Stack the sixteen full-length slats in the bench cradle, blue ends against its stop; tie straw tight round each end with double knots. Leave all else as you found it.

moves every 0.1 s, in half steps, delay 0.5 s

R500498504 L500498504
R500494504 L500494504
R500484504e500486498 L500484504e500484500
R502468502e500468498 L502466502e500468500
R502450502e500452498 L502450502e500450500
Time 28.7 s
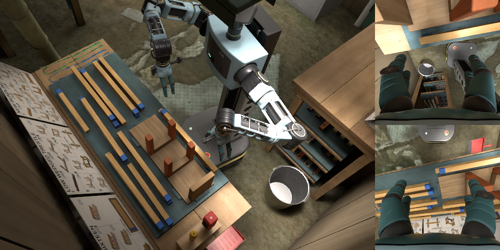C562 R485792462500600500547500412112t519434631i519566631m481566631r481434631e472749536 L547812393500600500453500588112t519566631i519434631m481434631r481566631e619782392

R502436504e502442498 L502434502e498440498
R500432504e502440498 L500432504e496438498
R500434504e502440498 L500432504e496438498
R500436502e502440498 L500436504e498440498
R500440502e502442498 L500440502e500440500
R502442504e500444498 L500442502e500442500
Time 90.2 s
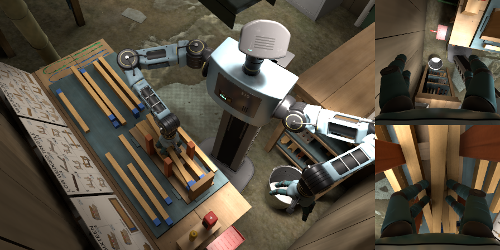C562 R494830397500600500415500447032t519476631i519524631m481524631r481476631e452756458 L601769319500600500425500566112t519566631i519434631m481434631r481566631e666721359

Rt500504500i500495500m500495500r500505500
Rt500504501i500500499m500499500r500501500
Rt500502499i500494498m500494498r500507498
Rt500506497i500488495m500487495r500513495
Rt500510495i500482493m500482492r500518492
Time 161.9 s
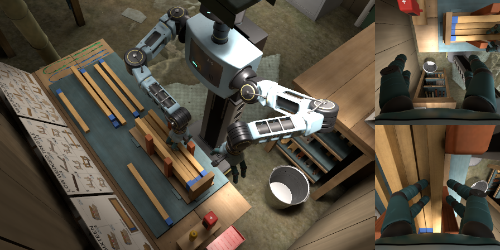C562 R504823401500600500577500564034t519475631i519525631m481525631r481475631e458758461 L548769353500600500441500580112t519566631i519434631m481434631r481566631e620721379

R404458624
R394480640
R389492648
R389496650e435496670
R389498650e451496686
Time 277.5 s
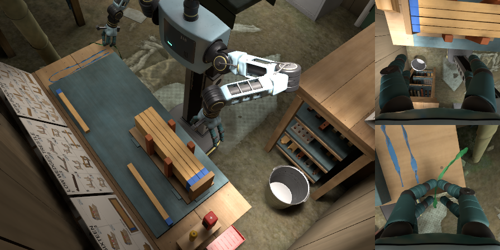C562 R395860583466593483455500589000t520491630i519506630m481512629r481485630e457750614 L531775391500600500433500574112t519566631i519434631m481434631r481566631e600728422

Rt497506499m500494497
Rm500494497
Rm500494497
Rt500504498
Rt501502498m500494497
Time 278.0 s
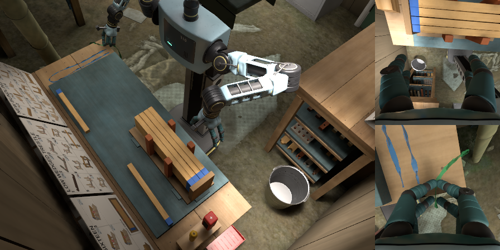C562 R395860583466593483455500589000t519493631i519506630m481505625r481486629e457750614 L531775391500600500433500574112t519566631i519434631m481434631r481566631e600728422

Rt502500498
Rt501499500m500494497
Rm500494496r500503499
Ri500498499
Rm500494496
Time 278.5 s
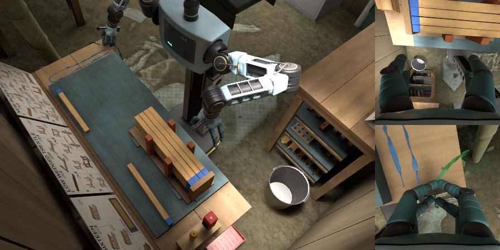C562 R395860583466592483455500589000t518495631i519507631m481502624r481485630e457750614 L531775391500600500433500574112t519566631i519434631m481434631r481566631e600728422

Rt499501500r500504499
Rt499502499
Rm500495497
hold
hold
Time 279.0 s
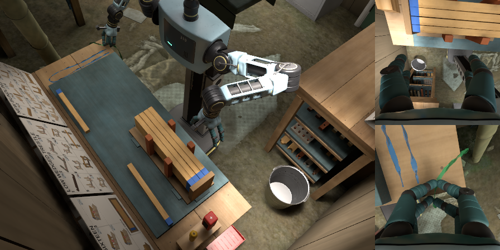C562 R395860583466593483455500589000t519493631i519506630m481498622r481484630e457750614 L531775391500600500433500574112t519566631i519434631m481434631r481566631e600728422

Rt499503500
hold
hold
Rt501500500
Rt501499499
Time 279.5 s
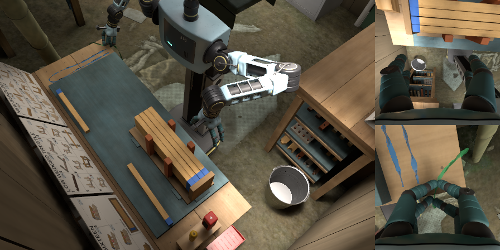C562 R395860583466593483455500589000t518493630i519506630m481497621r481484630e457750614 L531775391500600500433500574112t519566631i519434631m481434631r481566631e600728422

hold
Rt500498499
Rt500500499
Rt500501501
Rt500502501
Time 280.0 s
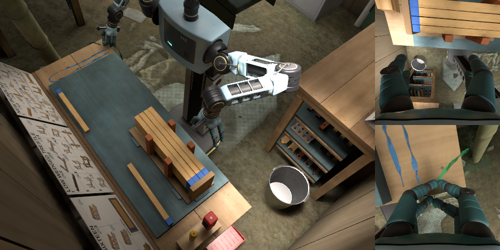C562 R395860583466593483455500589000t519493631i519507630m481497621r481483631e457750614 L531775391500600500433500574112t519566631i519434631m481434631r481566631e600728422

hold
Rt499502500
Rt498502500
Rt498503499
hold
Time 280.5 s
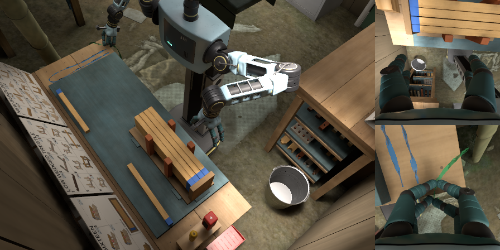C562 R395860583466593483455500589000t519492630i519506630m481496621r481483631e457750614 L531775391500600500433500574112t519566631i519434631m481434631r481566631e600728422

hold
hold
Rt500502499
hold
hold
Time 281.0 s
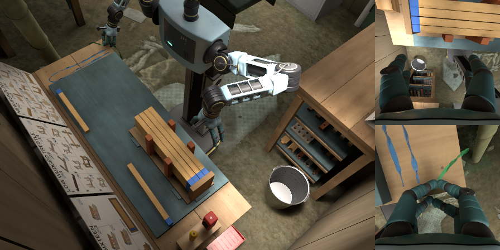C562 R395860583466593483455500589000t518494631i519507630m481496621r481483631e457750614 L531775391500600500433500574112t519566631i519434631m481434631r481566631e600728422

Rt501499500
hold
hold
hold
hold
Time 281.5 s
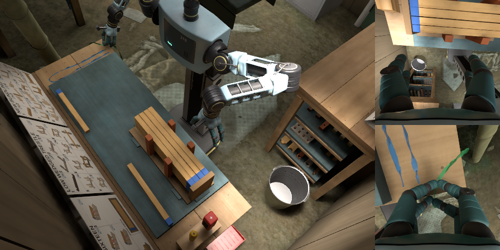C562 R395860583466593483455500589000t518494630i519507630m481496621r481483631e457750614 L531775391500600500433500574112t519566631i519434631m481434631r481566631e600728422

Rt500501501
Rt500502501
Rr500505499
Rt500496499i500503500
Rt500496499
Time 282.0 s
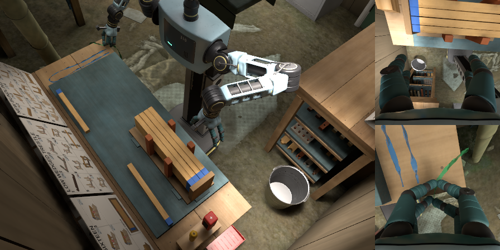C562 R395860583466593483455500589000t519493630i519506630m481496621r481483631e457750614 L531775391500600500433500574112t519566631i519434631m481434631r481566631e600728422

hold
Rt500496499i500503500
Rt500496499i500503500
hold
Rt500493501i500503500
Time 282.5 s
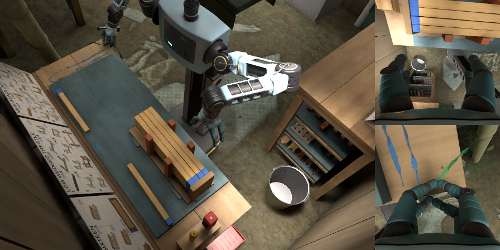C562 R395860583466593483455500589000t519492630i519507630m481496621r481483631e457750614 L531775391500600500433500574112t519566631i519434631m481434631r481566631e600728422

Rt500492502i500504500
hold
Rt500493503i500506502
Rt500491503i500506502
Rt500490503i500506502
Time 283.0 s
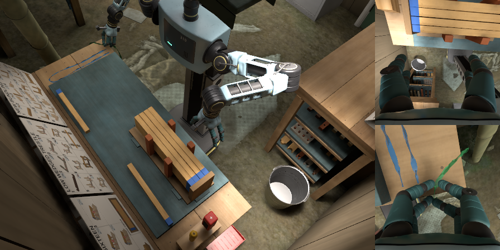C562 R395860583467593483455500589005t519487629i519509629m481496621r481484631e457750614 L531775391500600500433500574112t519566631i519434631m481434631r481566631e600728422

Rt500489502i500505501
Rt499491501
Rt499494500
hold
hold
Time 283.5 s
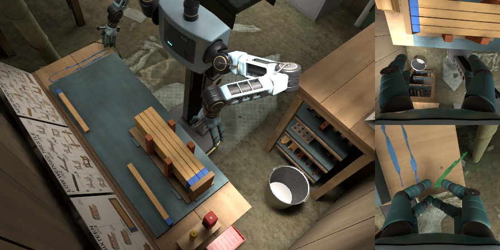C562 R395860584466593483455500589019t519480631i519515631m481496621r481484631e457750614 L531775391500600500433500574112t519566631i519434631m481434631r481566631e600728422

Rt500508499i500502500
Ri500503500
Rt501509499i500504500
Rt501508499
Rt501506499i500504501
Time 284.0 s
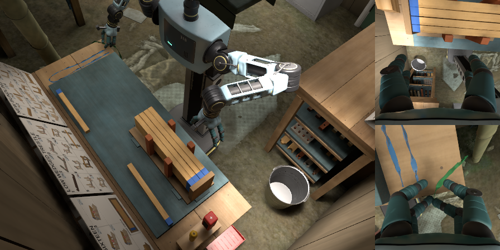C562 R395860584466593483455500589028t519474632i519518631m481496621r481484631e457750614 L531775391500600500433500574112t519566631i519434631m481434631r481566631e600728422

Rt500501500
hold
hold
R498500500
hold
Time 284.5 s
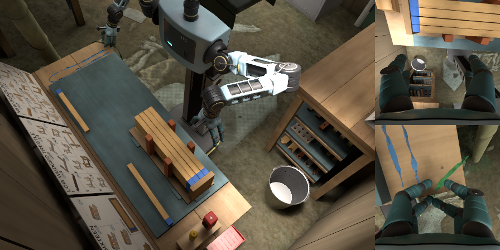C562 R395860583466593483455500589018t520485630i519520630m481496621r481484631e457750614 L531775391500600500433500574112t519566631i519434631m481434631r481566631e600728422

R498498500
hold
Rt500496501i500499501
R500500500i500496500
hold
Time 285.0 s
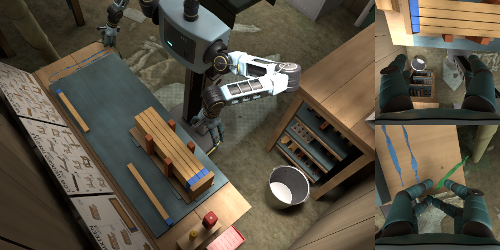C562 R395860583466593483455500589020t519484630i519520631m481496621r481484631e457750614 L531775391500600500433500574112t519566631i519434631m481434631r481566631e600728422

Ri500495499
Ri500496499
Ri500498499
Rt499505501i500501500
Ri500503501
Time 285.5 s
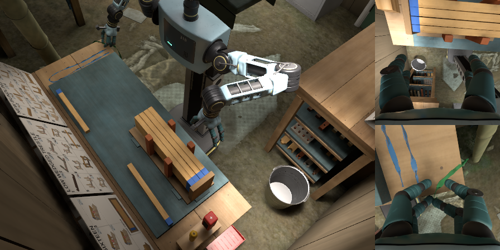C562 R395860584467593483455500589023t519481631i519520632m481496621r481484631e457749614 L531775391500600500433500574112t519566631i519434631m481434631r481566631e600728422

Rt499505501
Rt499506500
Rt499507499i500501500
Rt499509498
Rt499510496
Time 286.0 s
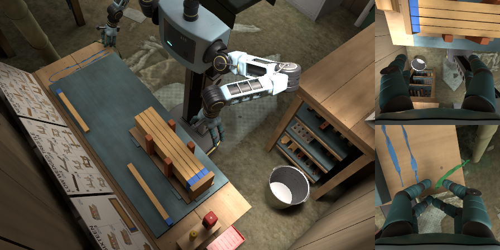C562 R395860583467593483455500589019t519482632i519517631m481496621r481484631e457749614 L531775391500600500433500574112t519566631i519434631m481434631r481566631e600728422

Rt500509496
Rt500502498
Rt501496502i500501500
Rt501494503
Rt501495502i500502500
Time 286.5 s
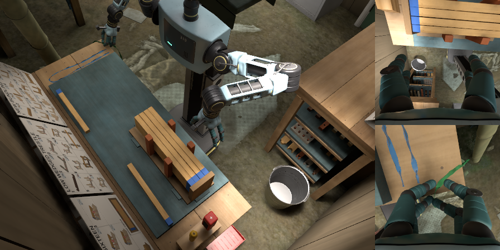C562 R395860583467593483455500589012t518492631i519519631m481496621r481484631e457749614 L531775391500600500433500574112t519566631i519434631m481434631r481566631e600728422

hold
Ri500501500
Ri500499500
Ri500499500
hold
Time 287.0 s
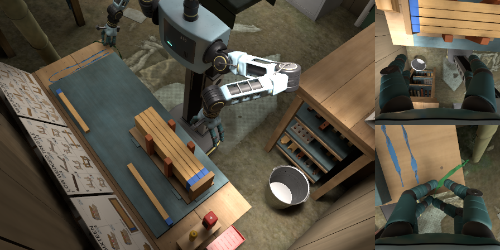C562 R395860583467593483455500589011t519493631i519519631m481496621r481484631e457749614 L531775391500600500433500574112t519566631i519434631m481434631r481566631e600728422

R498502498
hold
hold
hold
hold
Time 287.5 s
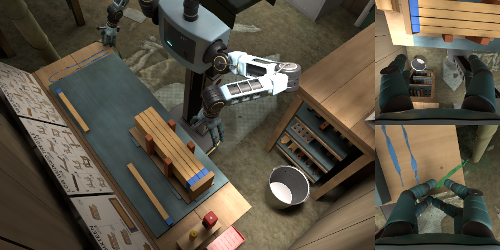C562 R395860584467593483455500589013t519491631i519520631m481496621r481484631e457749614 L531775391500600500433500574112t519566631i519434631m481434631r481566631e600728422

hold
hold
Ri500497501
Ri500495499
hold
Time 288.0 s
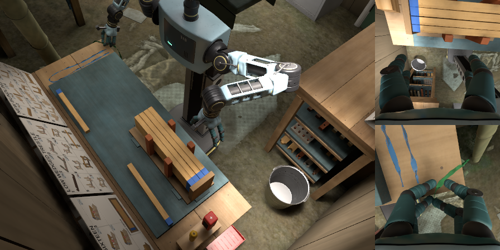C562 R395860583467593483455500589013t519491631i519520631m481496621r481484631e457750614 L531775391500600500433500574112t519566631i519434631m481434631r481566631e600728422

Ri500497499
Ri500498500
Rt499499500
hold
Rt499498501i500499500
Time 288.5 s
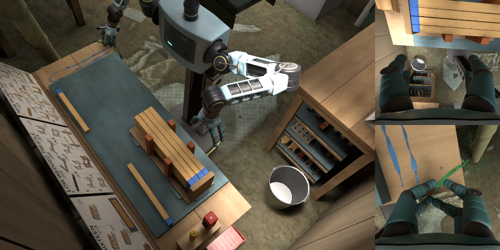C562 R395860584466593483455500589011t519491631i519518631m481496621r481484631e457750614 L531775391500600500433500574112t519566631i519434631m481434631r481566631e600728422

Ri500498500
Ri500497499
hold
hold
hold
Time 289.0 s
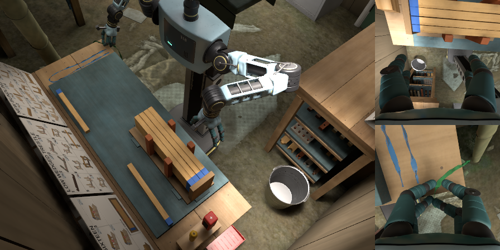C562 R395860583467593483455500589009t518491631i519515631m481496621r481484631e457750614 L531775391500600500433500574112t519566631i519434631m481434631r481566631e600728422

hold
hold
hold
hold
hold
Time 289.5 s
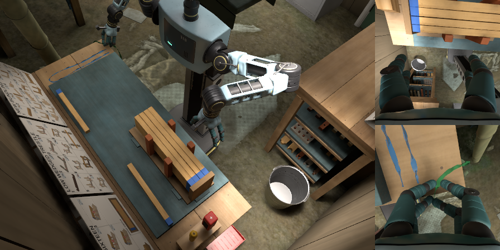C562 R395860583466593483455500589006t518491631i519513630m481496621r481484631e457750614 L531775391500600500433500574112t519566631i519434631m481434631r481566631e600728422

hold
hold
hold
hold
Rt501500500m500506503r500498500
